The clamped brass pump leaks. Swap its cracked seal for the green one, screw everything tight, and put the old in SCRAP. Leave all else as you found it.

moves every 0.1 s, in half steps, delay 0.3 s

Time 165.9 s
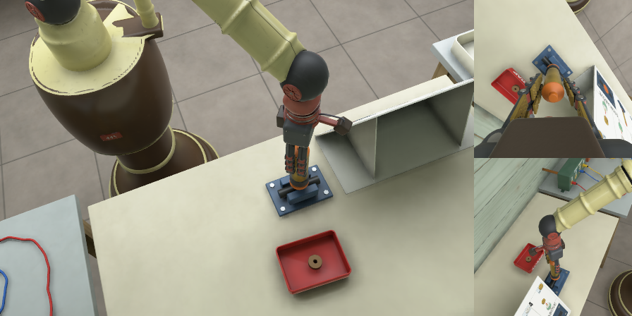C559 R513703364500600501534500594049e436581414

R497498503500392500500
R498498501500390500500
R498498501500390500500
R498498501500392500500
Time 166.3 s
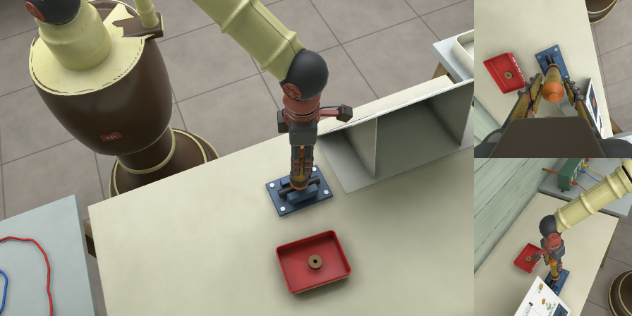C559 R513703364500600500490500600049e436580414

R498498501500392500500
R498498501500390500500
R498498501500390500500
R498498501498392499500
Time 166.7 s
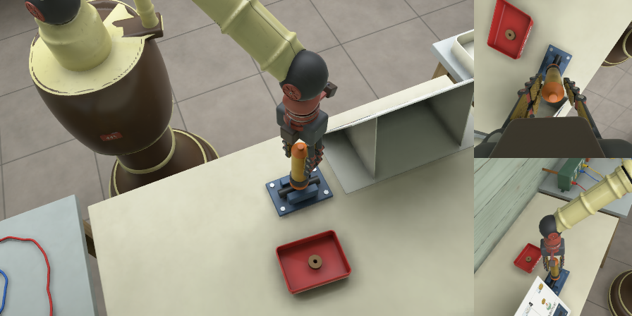C559 R513703364500600500420500560049e436580414

R498498501498392499500
R497498503499390502500
R497498503499390502500
R498498501500390500500
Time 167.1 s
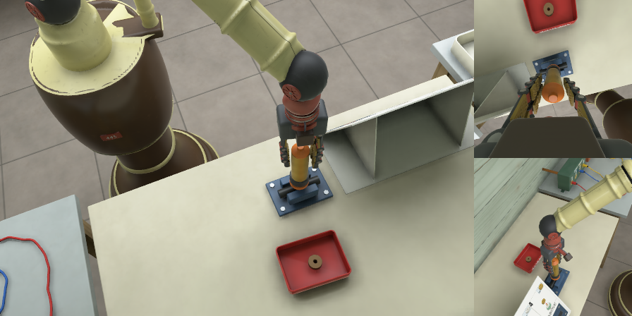C559 R513703364501600500402501481049e436580414

R498498501500392500500
R498498501500392500500
R499498502500390500500
R498498501500390500500
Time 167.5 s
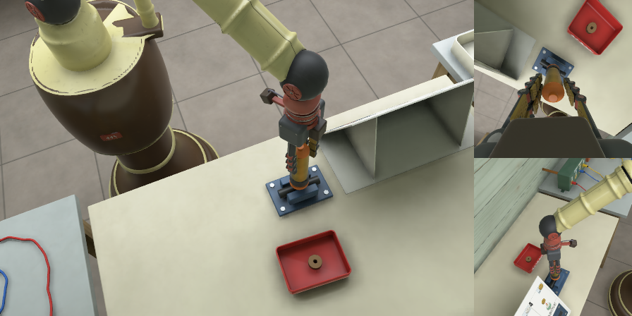C559 R513703364500600500448500414049e436580414

R498498501498392499500
R498498501498392499500
R498498501500390500500
R498498501500390500500
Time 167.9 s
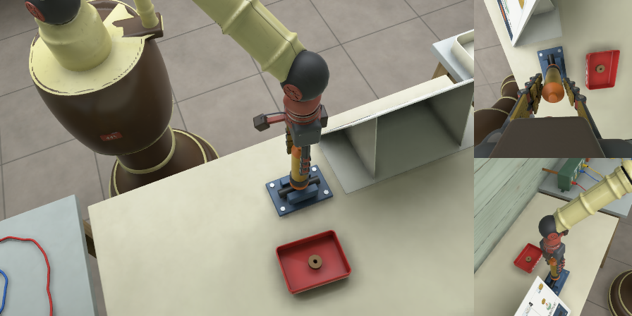C559 R513703364500600500528500404049e436581414

R498498501500392500500
R497498503500392500500
R499498502500390500500
R499498502500390500481
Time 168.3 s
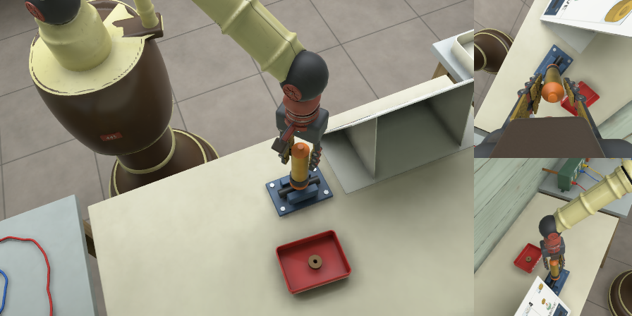C559 R513703364500600500590500457049e436581414

R498498501498392499500
R498496501498398499500
R497496503500436500500
hold
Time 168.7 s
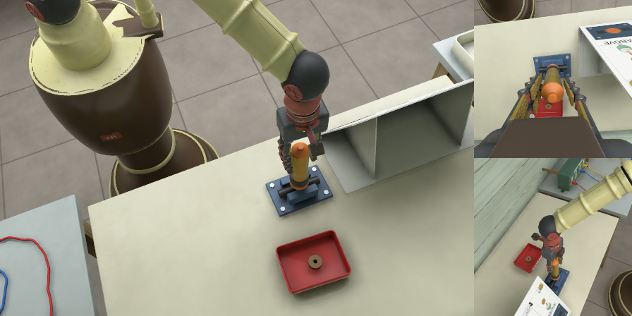C559 R513703364500600500593500537049e437581414

hold
hold
hold
hold
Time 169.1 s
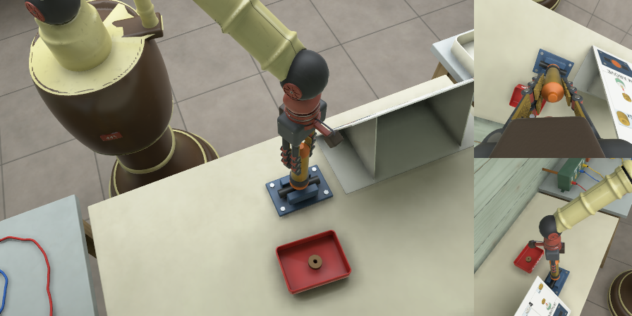C559 R513703364500600500572500570039e436580414

R498500501501546498500
R498500501501592498500
R498500501501608498500
R498500501501608498500
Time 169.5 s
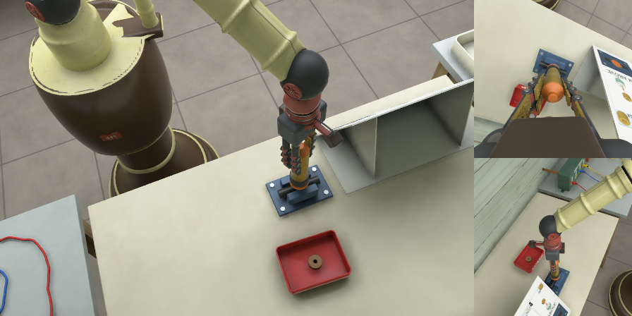C559 R513703364500600500575500566038e436580414

R498500501501610498500
R498500501501610498500
R498500501501610498500
R498500501501610498500
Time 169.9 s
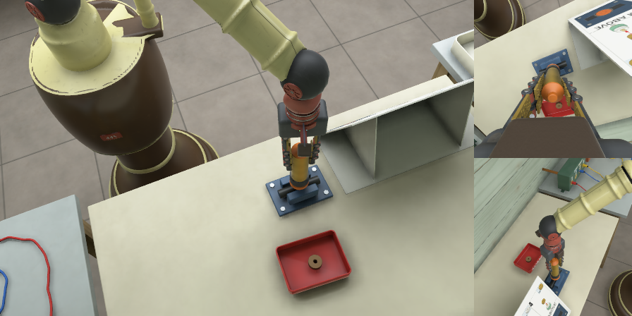C559 R513703364500600500600500501038e436580414

R498500501501610498500
R498500501501608498500
R497500503501608498500
R497500503500610500500
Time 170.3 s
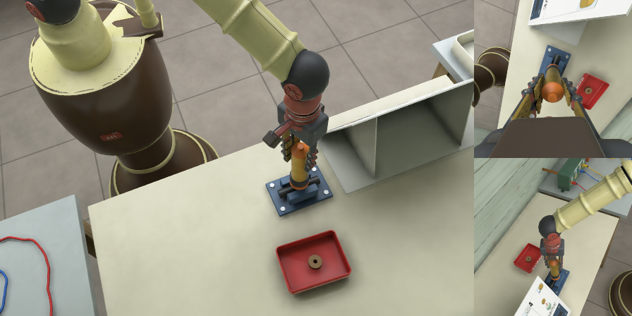C559 R513703364500600500560500420038e436581414

R497500503500610500500
R497500503500610500500
R497500503500610500500
R498500501500610500500
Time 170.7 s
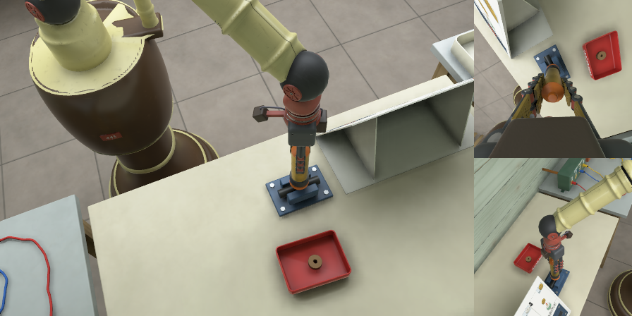C559 R513703364500600500481500402038e436581414

R499500502500608500500
R499500502500608500500
R499500502498610499500
R499500502498610499500
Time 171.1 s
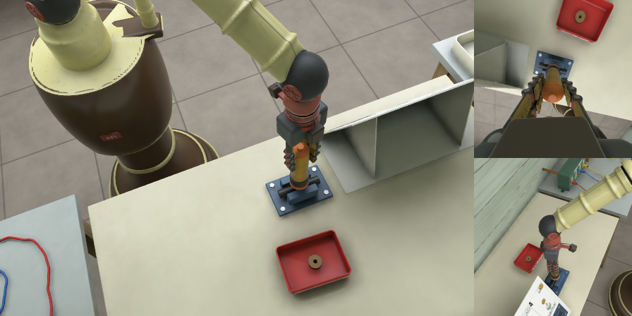C559 R513703364500600500415500448038e436581414

R499500502500610500500
R499500502501610498500
R499500502501608498500
R499500502501608498500
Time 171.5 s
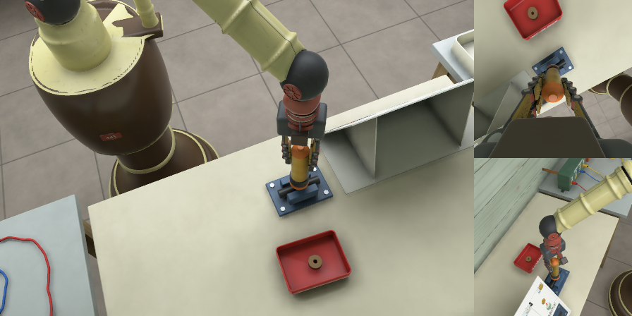C559 R513703364500600500404500528038e436581414

R499500502501610498500
R499500502501610498500
R499500502500610500500
R498500501500602500514
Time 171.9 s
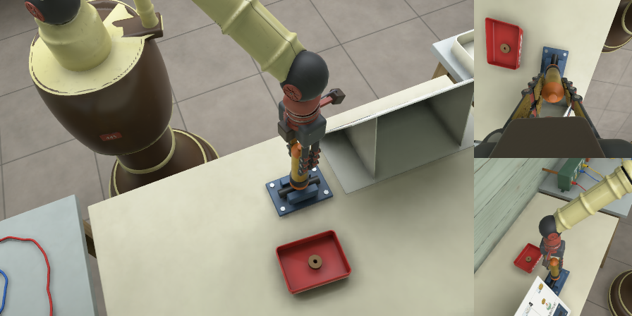C559 R513703364500600500456500590038e436581414

R498500501500564500510
hold
hold
hold
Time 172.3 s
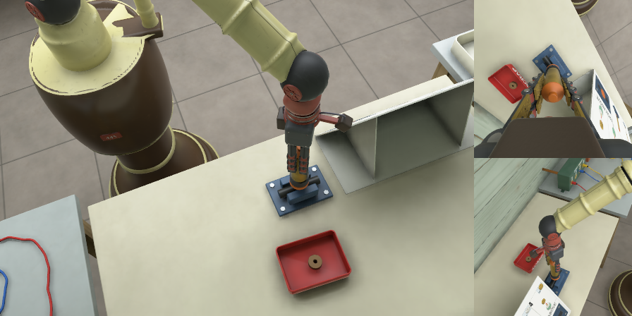C559 R513703364500600500531500595038e436581414

hold
hold
hold
hold
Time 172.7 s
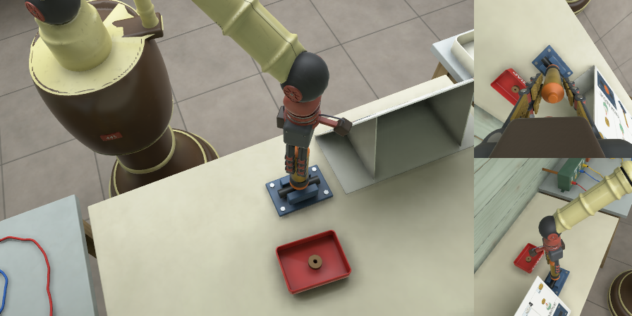C559 R513704364500600501534500594047e437581413

hold
R499496502498454499500
R499496502498408499500
R498498501500392500500
R496500501500390500500
R498498501500390500500
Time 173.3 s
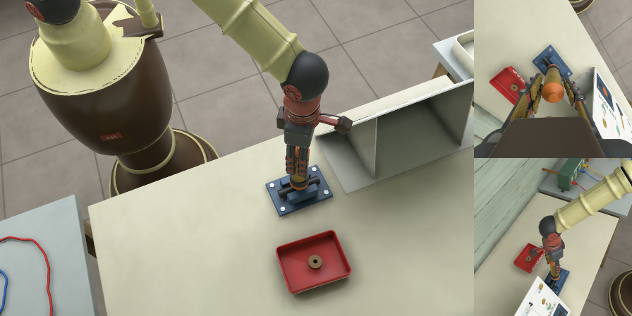C559 R513704364500600500521500598049e436581414

R497498503500392500500
R497498503500392500500
R498498501500390500500
R498498501500390500500
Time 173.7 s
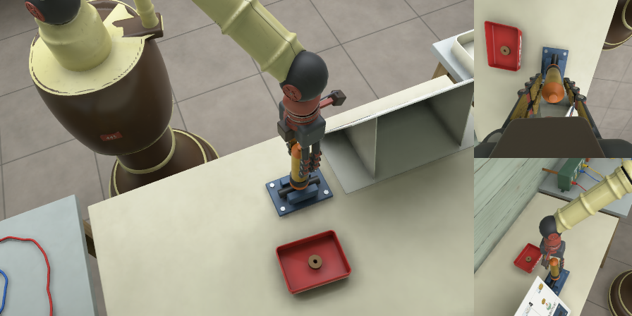C559 R513704364500600500451500587049e436581414

R498498501500392500500
R498498501500392500500
R498498501500390500500
R498498501498390499500
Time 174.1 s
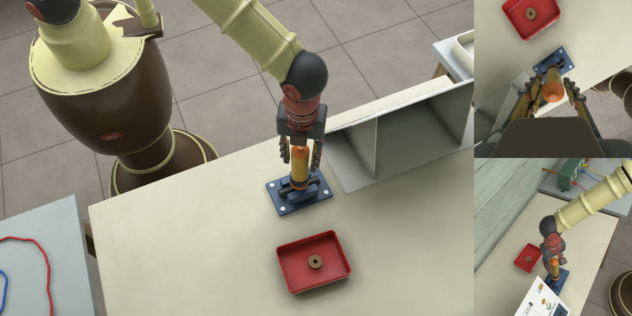C559 R513703364500600500401500512049e436581414

R498498501498392499500
R498498501499392502500
R498498501499390502500
R498498501500390500500
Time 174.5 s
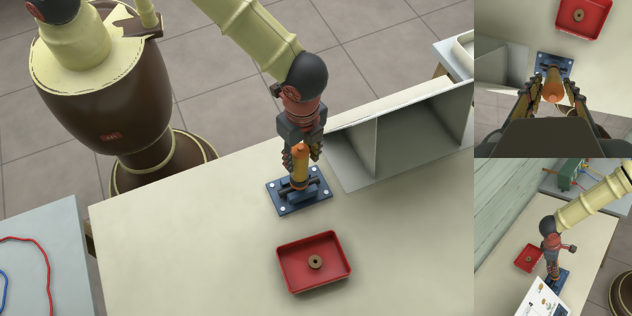C559 R513704364501600500424501435049e436581414

R498496501501390498500
R498498501498392499500
R499498502498392499500
R499498504500390500500
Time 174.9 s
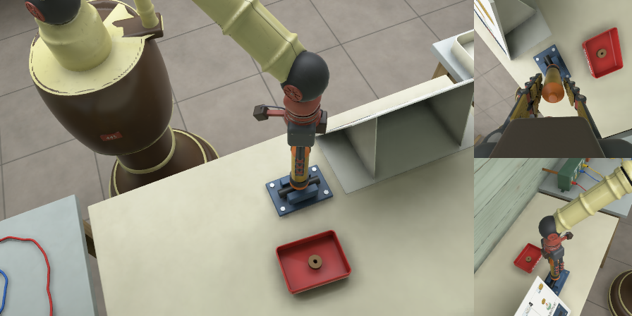C559 R513704364500600500498500400049e436581414

R498498501500390500500
R498498501500392500500
R498498501500392500500
R498498501498390499500
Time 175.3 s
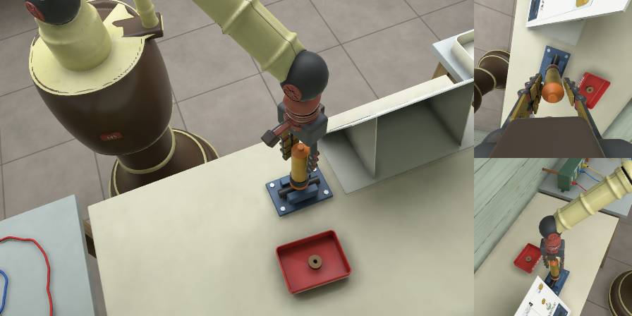C559 R513703364500600500572500431049e436581414

R498498501498390499481
R497496503500392500500
R498498501500398500500
R498498501500436500500
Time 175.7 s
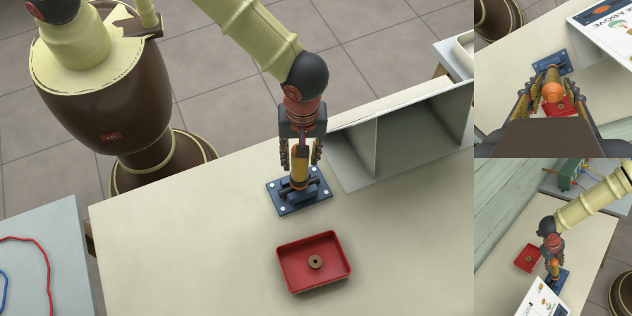C559 R513704364500600500600500507049e436581414

hold
hold
hold
hold
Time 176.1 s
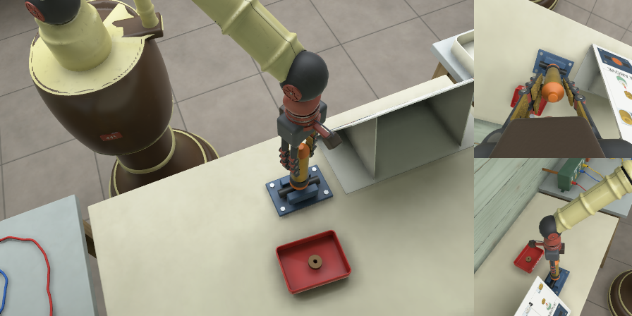C559 R513703364500600500573500569043e436581414

hold
R498498501500544500500
R498498501500588500500
R498498501500602500500
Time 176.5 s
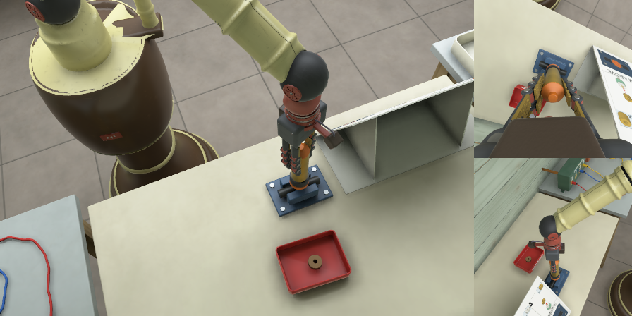C559 R513703364500600500572500569039e436581414

R498498501500602500500
R498498501500604500500
R498498501501604498500
R498498501501604498500
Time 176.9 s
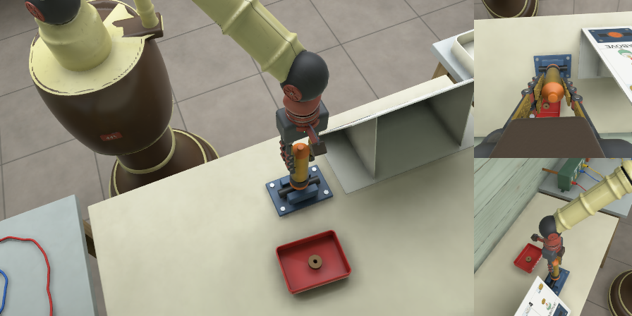C559 R513704364500600500597500524038e436581414

R497498503500604500500
R497498503500604500500
R497498503500604500500
R497498503501604498500
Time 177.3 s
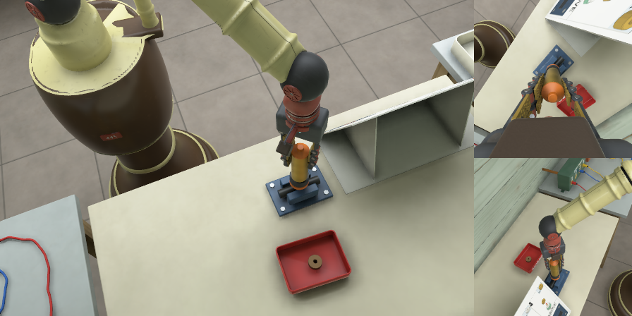C559 R513704364500600500585500448038e436581414

R498498501501604498500
R498498501500604500500
R499498502500604500500
R499498504500604500500
